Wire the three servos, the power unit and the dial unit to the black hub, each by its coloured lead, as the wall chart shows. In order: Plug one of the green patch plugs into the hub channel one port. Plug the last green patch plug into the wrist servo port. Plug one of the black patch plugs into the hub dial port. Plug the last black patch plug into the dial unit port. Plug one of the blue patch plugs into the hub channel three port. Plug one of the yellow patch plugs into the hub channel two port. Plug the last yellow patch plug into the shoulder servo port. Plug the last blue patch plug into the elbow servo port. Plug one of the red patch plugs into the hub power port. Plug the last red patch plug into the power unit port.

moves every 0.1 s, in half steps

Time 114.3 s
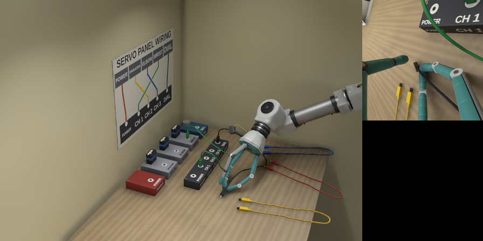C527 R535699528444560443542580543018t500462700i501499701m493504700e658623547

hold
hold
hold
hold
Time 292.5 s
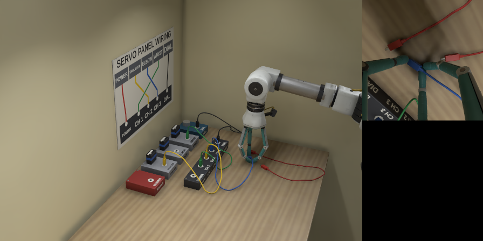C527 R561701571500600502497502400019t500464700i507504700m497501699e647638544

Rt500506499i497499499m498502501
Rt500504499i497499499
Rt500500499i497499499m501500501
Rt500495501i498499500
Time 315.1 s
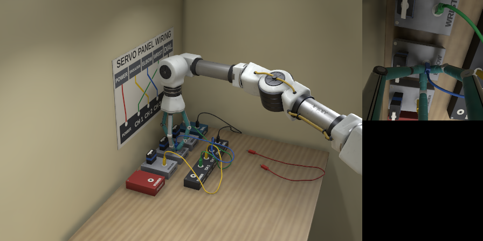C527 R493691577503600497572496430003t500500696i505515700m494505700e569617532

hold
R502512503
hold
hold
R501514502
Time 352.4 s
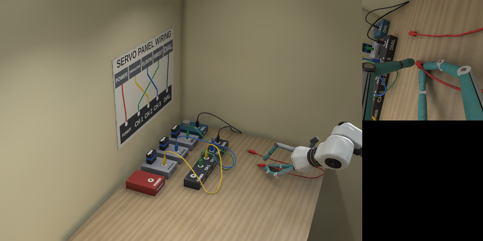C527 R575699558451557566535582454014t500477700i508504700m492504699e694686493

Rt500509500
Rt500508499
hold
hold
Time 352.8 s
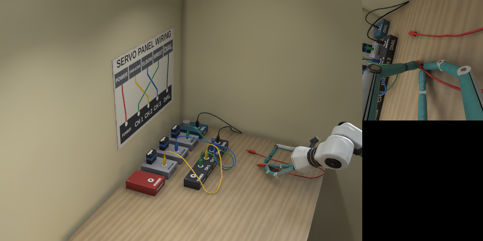C527 R575699558451557566535582454008t500486700i508504700m492504699e694686493

Rt500508499i495498498m505497498
hold
Rt500507499
Rt500506499
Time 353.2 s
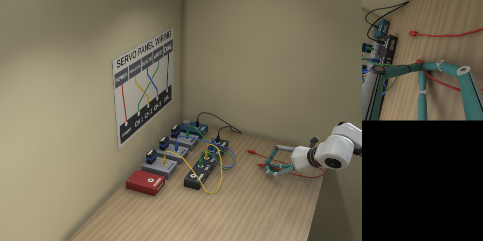C527 R575699558451557566535582454002t500493699i506503699m493503699e694686493

Rt500508499
Rt500509498
Rt500509498
Rt500509496
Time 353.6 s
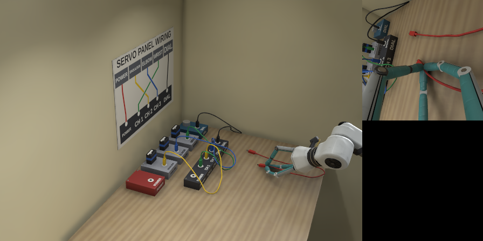C527 R575699558451557566535582454001t500496700i506505699m494506699e694686493

hold
Rt500506497
Rt500505497
hold
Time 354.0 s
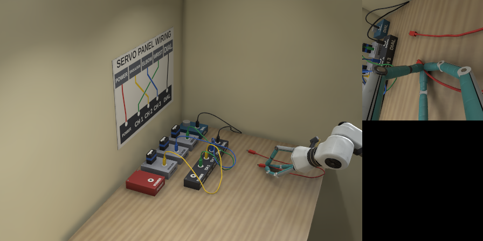C527 R575699558451557566535582454001t500496699i506505699m494506699e694686493

Rt500504497
hold
R502484499t500505498
R502462499t500504500
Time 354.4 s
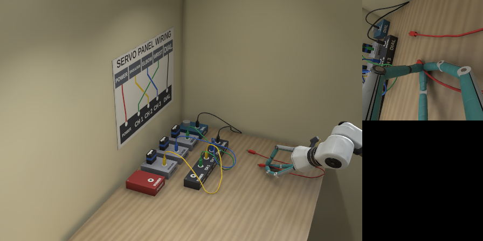C527 R575698558451557566535582454001t500496698i506505699m494505699e694686493

R500452497t500502501
R500460497t500501501
hold
hold
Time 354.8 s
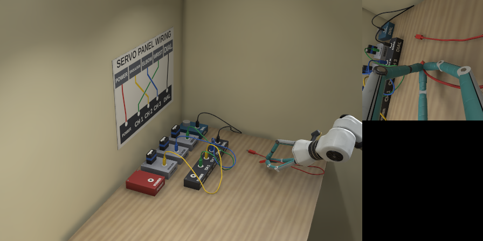C527 R575693558451558566535582454001t500495699i507504699m493504699e693685496

Rt500501499
hold
hold
hold
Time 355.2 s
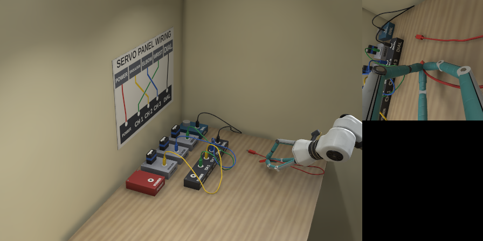C527 R575692558451557566535582454001t500494699i507504699m493504699e693685497

hold
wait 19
Ri496498499
hold
hold
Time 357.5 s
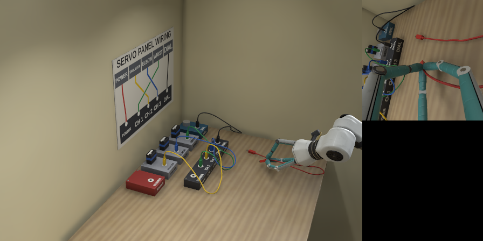C527 R575692558451557566535582454001t500494699i506503699m493504699e693685496

hold
R498494497499498498500
R484470495490492490500
R467444489482486479500
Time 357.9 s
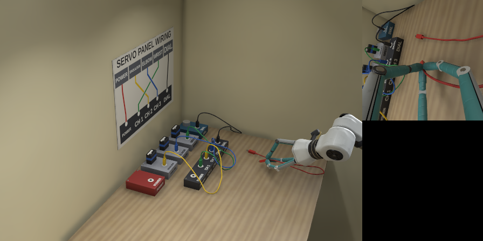C527 R575692557451559564536581453001t500494699i506503699m493504699e692684498

R454422484475482469500
R447416482471478464500
R439416478470478462500
R430420475472476461500
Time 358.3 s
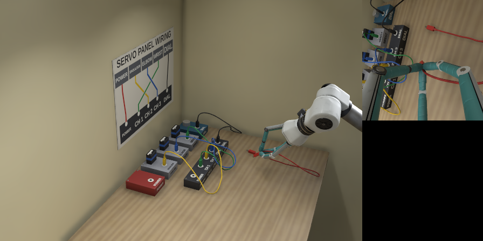C527 R567681554457576549555565448001t500494699i506503699m493504699e677668522

R412428470472478461500
R395440468473478463500
R378450465471478464500
R368458462471478464500
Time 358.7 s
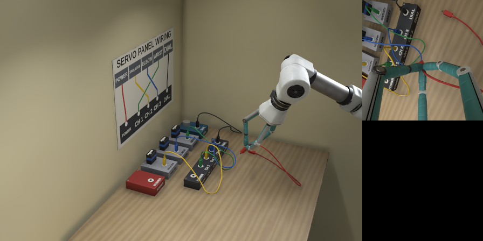C527 R552672549470590531573543447001t500494699i506503699m493504699e656640538

R363464461472478466500
R361472465472478466500e328342499
R363490471475480469500e324380483
R366508479474480472500
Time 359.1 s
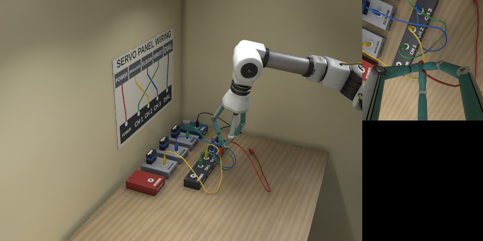C527 R531668543487598513586518452001t500494699i506503699m493504699e628612540

R379532487478482477500
R395548492481486481500
R425558493489490488500m504498499
R450560489494494495500
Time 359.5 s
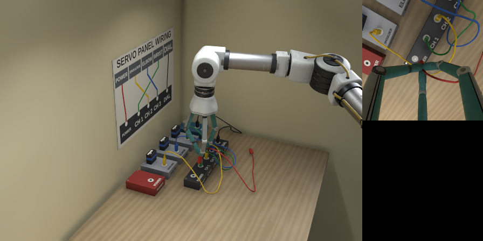C527 R514676540499600501591501458001t500494699i506503699m493504699e604605535

R476542490499498498500
R491522494
hold
hold
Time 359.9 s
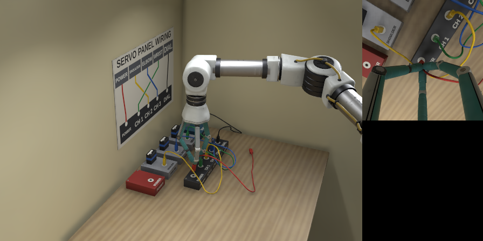C527 R510681539500600500591500459001t500494699i506503699m493504699e600606534

hold
hold
R502496496
hold
hold
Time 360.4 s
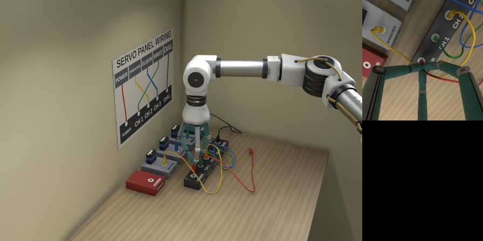C527 R510681539500600500591500459001t500494699i506503699m493504699e600606534

hold
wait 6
R504506495
R504512492
R504514492
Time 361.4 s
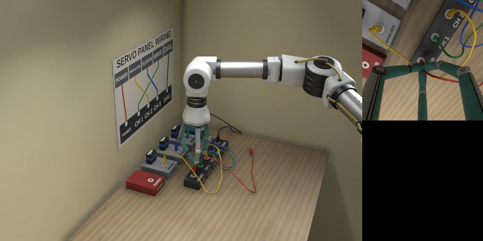C527 R511683539500600500591500459001t500494699i506503699m493504699e600607534

hold
R502500496
hold
hold
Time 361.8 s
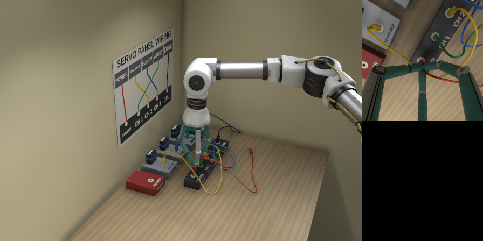C527 R511683538500600500591500459001t500494699i506503699m493503699e601607534

hold
R502500496
R501502494
R502504493
R501506494t500502499i496498498
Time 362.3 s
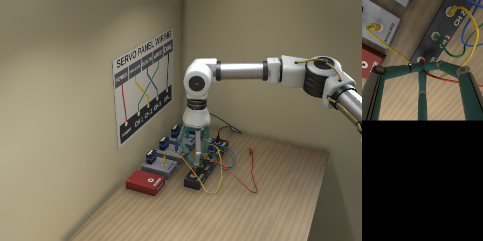C527 R511684538500600500591500459000t500494699i506503699m493503699e601607534

R502508496t500504499i493497497
R502508496t500505499i490496496
R503508498t500506498i488495495m506497498
Rt500507498i488495495m509495497
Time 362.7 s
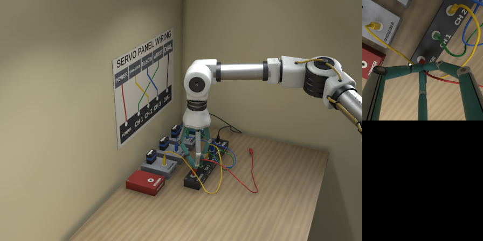C527 R511684538500600500591500459000t500496699i505503698m494504699e601607534

Rm511494496
Rm511493495
Rt500507497i489494495
hold
R500504500
R497504502
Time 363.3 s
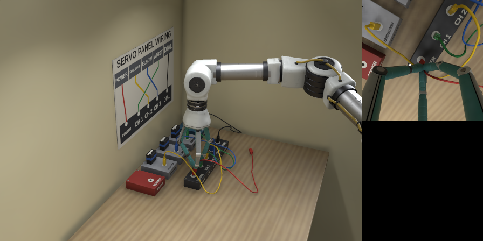C527 R510684538500600500591500459000t500496698i505504698m494504698e601607534

R494504502
R492506503
R495506504
hold
